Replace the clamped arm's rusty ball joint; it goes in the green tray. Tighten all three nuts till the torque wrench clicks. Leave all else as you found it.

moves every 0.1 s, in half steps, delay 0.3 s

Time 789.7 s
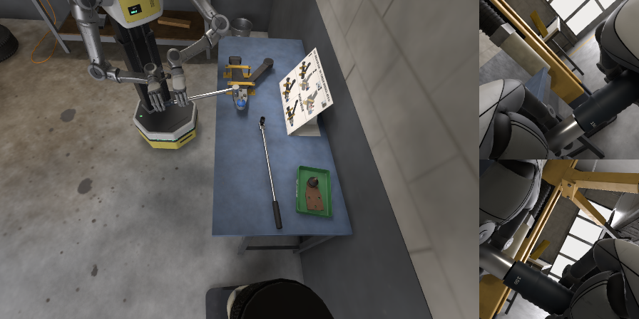C560 R412742466529570435506431428005t517540634i525561636m506561635r489561632e311739532 L437741476516596477482526595007t517461634i525438636m507438636r489438631e483691578

Ri498488495
hold
hold
hold
Li499503499
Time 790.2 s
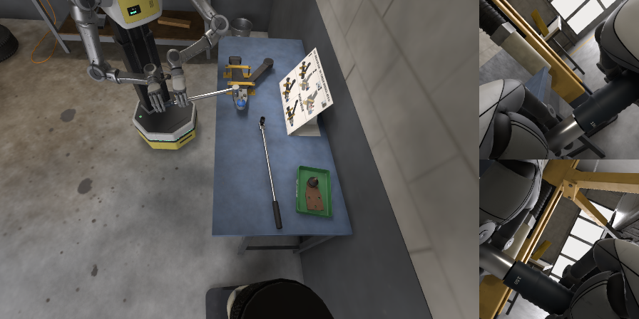C560 R412743466529570435506431428004t517541634i525561635m506561635r489561632e310739532 L437741476516596477481526595007t517461634i525438636m507438636r489438631e482691578

Rt503516495
hold
Ri497489497
R500498503t503514495i498492497m500502500r500503500 L502498504500500500500t500499500i500501499m500502499r500501500
Rt503513495i498492497 L509496505506498503500t501496501i501500500m500506500r500504500
Rm500502500 L517494505514496505500t501496500
Rt502512496i499493497 L530492506521494506500t501495500i500499500m500505500r500505500
R500494503501500501500t502511497 L543490510523494508500t500496498i499502499m500501499r500504500
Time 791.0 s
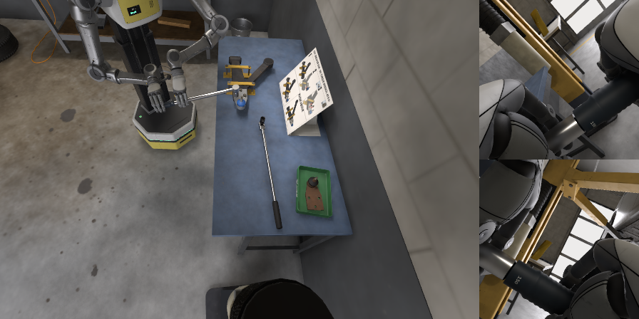C560 R412743466529570435507431428004t517541634i524561635m506562635r489563632e310739532 L438741476516597479481524595005t517460634i525438635m507440635r489439631e483691578

R500490500510496507500t502510497i499494497 L567490519519494507500t501486495i498508497m500503498
R503486497520492514500t502509497i499494498 L588488526513496504500t503475489i498515495m499506496r500503500e543460533
R503488500526490513500t502509498i499495499 L601490529t504469484i497518493m499509495e547462544
R500492503529494510500t502508498i500496499 L604490529499500499500t503472485e546472557
R500496506530496509500t501507498i500496499 L604488527487500496500t502475487i497518492r500506497e539492572
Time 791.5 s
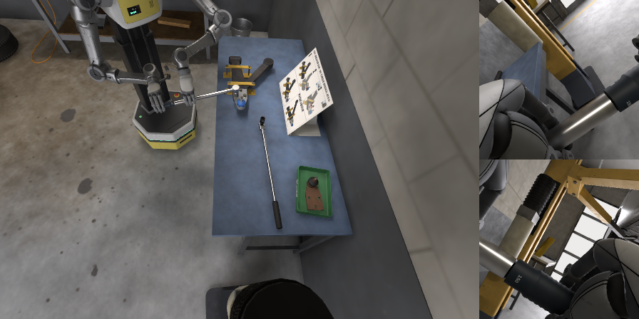C560 R412743465527576441512436424004t517541633i524560634m506563635r489564632e311739531 L451740479511599496475507597000t518451633i524441634m506445634r489445631e489682580

R499496507531498510500i500496499 L603486525477502495500t502477488i497520491m500504498e534504581
R499496507531496510500t501506498i500497499 L600484525473502494500t502476487e528508584
R499496507530496509500 L598484527476502494500t502476487r500501500
R499494507530498509500t501504499i499497499 L586482526483500495500t502476487i498521490
R497494506530498509500t501503499 L572482526489500498500t502476487
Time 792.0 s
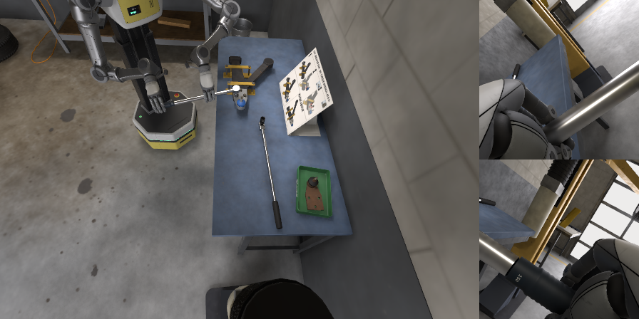C560 R412743466522591464520460411005t517542633i525562635m506563635r489564632e316739529 L477738485514598485477518596000t519449632i523440635m506450632r488449630e499680598

R499494504530496509500 L554484524493500499500t501476487r501503499
R497496506530496509500t500503499i500496499 L542484520t501476487i495518491r501504498
R497494506519498507500t501503499 L523486513t501477488
Rt500502499 Lt501477488
Rt500502500i500497500 Lt501478489i490516493
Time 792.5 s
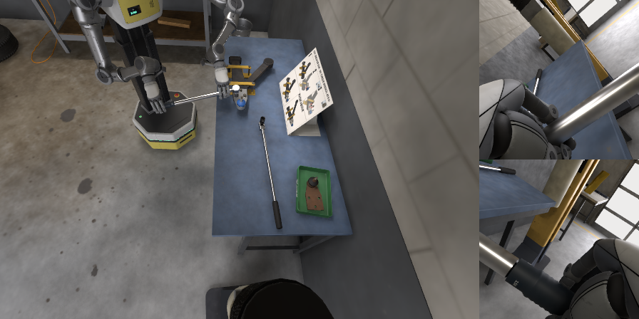C560 R412743468517598490524486404007t517540634i524563635m506563635r489564632e325739526 L494736489516596476478527594000t519448631i529442634m506450632r489450630e503679610

Rt500501500 Lt502478489
Rt500499500i500498499m500499500r500497500 Lt502479489i492517492
R499496504500502500500t500498500i500498499m500495500r500494500 Lt502479489i497523489
Ri500499499 Lt502478489
Rm500495500r500499499 Lt502479489
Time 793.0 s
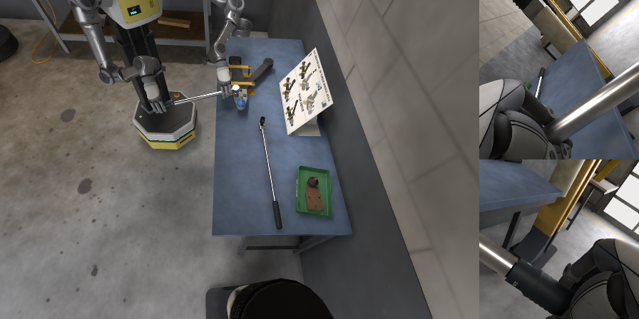C560 R412743468515599493525490404009t517539634i525565636m506563635r489564632e326739525 L495735490516596476478527594000t519447631i523439635m506450632r489450629e503679611

Rm500495500 Lt502479489
R499496504499498499500t501513496i499492498m500497498r500495498 Lt502479489
Rt503525491i497485495m499494496r500494498 Lt502479489
Rt504533485i497480492m499491494r500493497 Lt501479489
Rt503530486r501493497 Lt501479489
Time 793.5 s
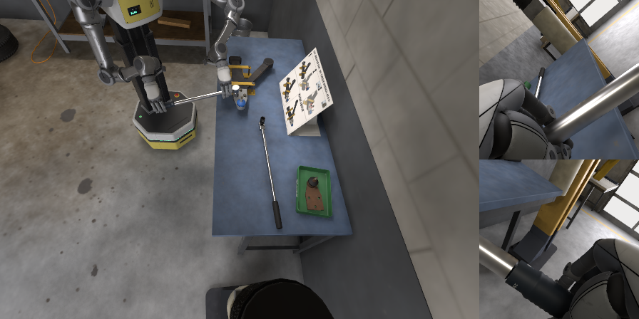C560 R412743468515599494525490404007t517538634i525565635m507558636r488563632e326739525 L495735490516596476478527594000t519447631i525440635m506450632r489450629e503679611

R497494503t503528486i497481492 L499488501t501479489
R497488503t502527487 L499484501t501479489
R499482501t502527488 L499476501t501479489
R496474502t502526488m500494497 L497466500t501479489m500503498
R494468500t502526488e514496480 L496458499t501479490e510472493
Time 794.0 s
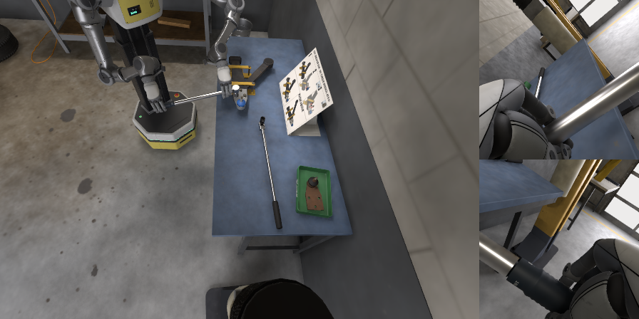C560 R412743468516599494525490404000t518544632i524562634m506556633r489561631e326739525 L495735490516596476478527594000t519447631i525440635m506450632r489450629e503679611

R496460493499500501500t502527488e516494471 L494454497497498500500t501480490e508472491
R498458482497496500500t501527488 L494446497497496500500t501480490r500501499
R506458467494492500500t501527488m500495498 L498450496494492500500t501479489m500503499
R513462454494488500500t501527488 L501460496494486500500t500479489
R514466442493484502500t501526488 L497468492493482502500t500479490
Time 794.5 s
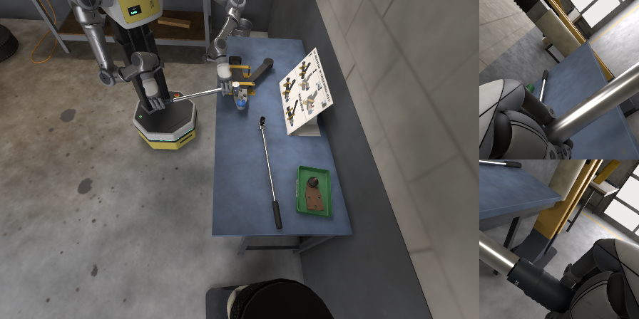C560 R412736466515599493527489404000t518543632i524562634m506555633r489560631e329738520 L495727490516596476477528593000t519448632i524440635m506451631r489450629e505674611

R512468432494482500500t501526488 L490470488493480502500t500480490
R502474419494480500500t501526488 L475476480494480500500t500479490m499503498
R490480408497480500500t500526488 L462480470499478499500t500479489
R484484397499478499500t500526488e467462425 L451484462499476499500t500479489
R485488390499476499500t500526488 L445484459499476499500t500479490i496523489e466518419
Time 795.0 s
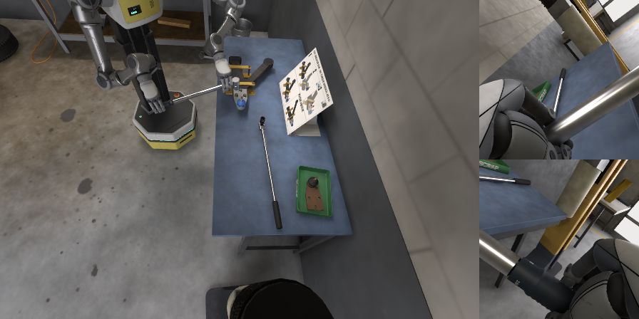C560 R415728451516598491540485410000t518543632i524561634m506555634r489561631e330733506 L494721486519594473462532587000t519448632i524440635m506451632r489450629e503676607

R488486387499474499500t500526488r500494498 L444484458500474500500t500480490e461514413
R494486390499474499500t500526488 L444482458501472499500t500480490e453512409
R498482394497474497500t500526488i499483493 L446484461500474500500t500479490i495522489e451510412
R500482401497474497500t499526488 L448484462499476499500t500480490e448508418
R504482411499476499500t499526488i498484494m500496498 L454484465499476499500t499480490e448504424
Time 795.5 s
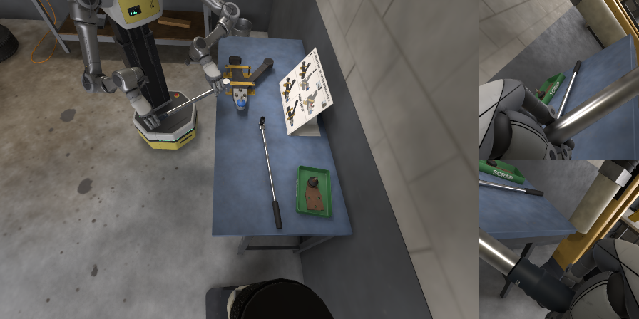C560 R413727424517598495560486421000t518543632i523561634m506555634r489560631e323722487 L482719476525594479444532576000t519448632i526441635m506451631r489450628e494681587

R507484419499478499500t499526488 L455484469500478500500t500479490r500499500e446504429
R508486428497480497500t499526488r500494497 L460484473501480499500t499479489m500502499e450498436
R508486436497482497500t499526488 L462484476500482500500t499479489e450498442
R508486445499484499500t499526488 L468486478499484499500t499479490r500499501e455496449
R508486453497486500500t499526488 L471486481499486499500t499480490e459496456
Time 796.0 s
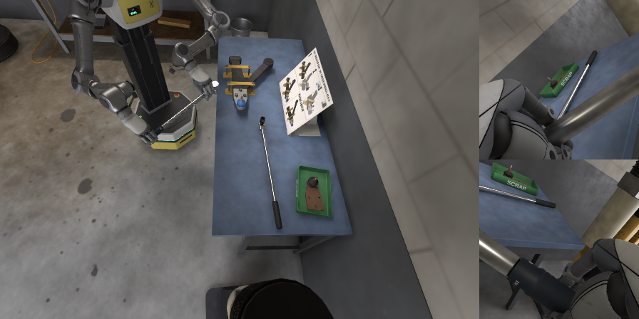C560 R414725401518598499575485435000t518543632i525561634m507555634r489560631e324708473 L471718466529594485429532563000t519449632i524441635m506452631r489450628e481683569

R507488463497488500500t499526488 L476488485500488500500t499480490e464494463
R505488472499490499500t499526488m499497499 L478488491500490500500t499479490e468496470
R504488484t498526488 L487488496t499479490e481496482
Rt498526488 Lt499480490r500501500e493496490
Rt498526488m500496498 Lt499480490
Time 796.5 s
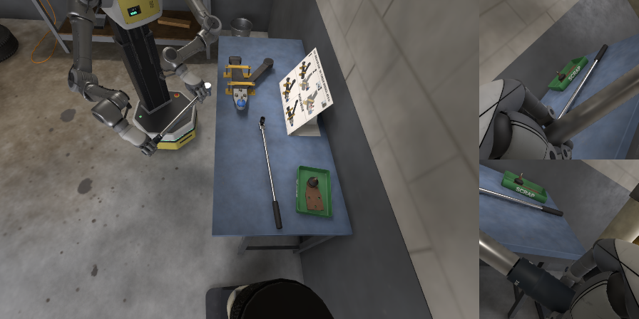C560 R417724389519598502582485445000t518544632i525561634m507555634r489560631e329699465 L464717461531594489422532554000t519449632i524441635m506452631r489449629e471683560

Rt498526488 L499490507499500501500t498480490i496523488
Rt498526488 Lt498480490
Rt498526488 Lt498480490r500501500 B502497502
Rt498526488m500497499 Lt498480491 B505491505
Rt498525488 Lt498480491 B509484509
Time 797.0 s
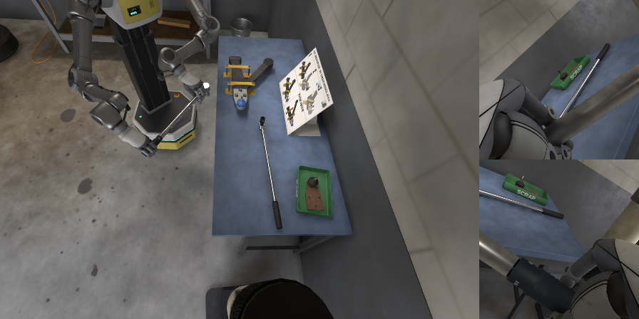C560 R417723388519598501583485446000t518544632i525561634m507555634r489560631e330698465 L464716461531594489422532553000t519449632i526441635m506452631r489450629e470683559

Rt497525488 Lt498480491 B512478512
Rt497525488 Lt498480490r500501500 B516472516
Rt497525488 Lt498480490 B520466520
Rt497525488 Lt498480490 B524460523
R500494503499500501500t497525489 Lt498480490 B526455526
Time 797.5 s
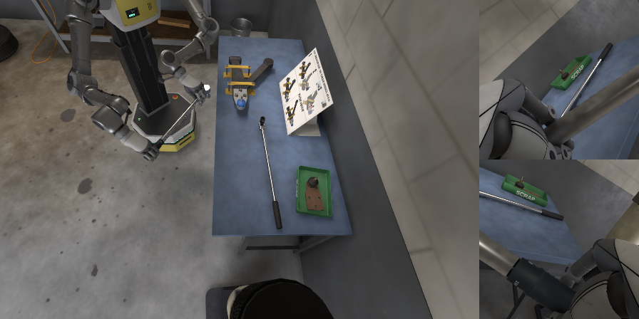C560 R421723380519598502584484449000t518544632i525561634m507555634r489560631e332698454 L466716455531594490420532550000t519449632i526442634m506452631r489450630e469683553

Rt497525489 Lt498480490 B529451528
R497494503t497525489 Lt498480491 B532446531
Rt497525489 Lt498481491 B534442533
Rt497525489 Lt497481491 B536440535
Rt496525489 Lt498480490 B538438536
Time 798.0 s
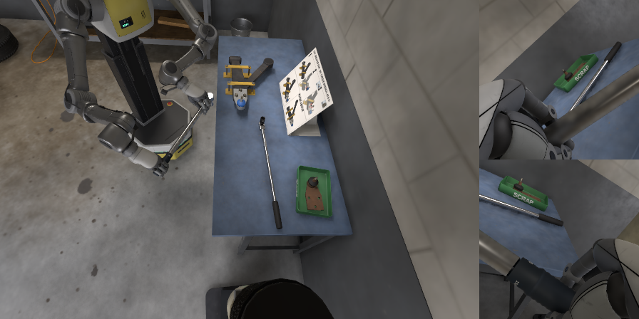C560 R436723361519598503589485457000t518543632i525561634m507555634r489560631e340698426 L473716439532594493415532542000t519449632i526442634m506452631r489451630e467683537

Rt496525489 Lt497480490 B539436537
Rt496525489 Lt497480491 B539434538
Rt496525489 Lt497481491 B540434538
Rt496525489 Lt497481491i495523488 B540434538
Rt496525489 Lt497481491 B539435537
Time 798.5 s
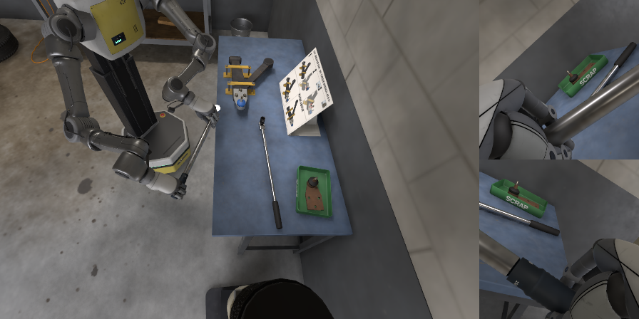C560 R459723336518598506594485469000t518543632i525561634m507555634r489560631e355698388 L485716419533594497411532531000t519449632i526442634m506452631r489451630e466683515

Rt496525489 Lt497481491 B538437537
Rt496525489 Lt497480491 B536440535
Rt496525489m499498499 Lt497480491 B535442534
Rt495525489 Lt497480491 B533445531
Rt495525489 Lt497480490m500501499 B530449529
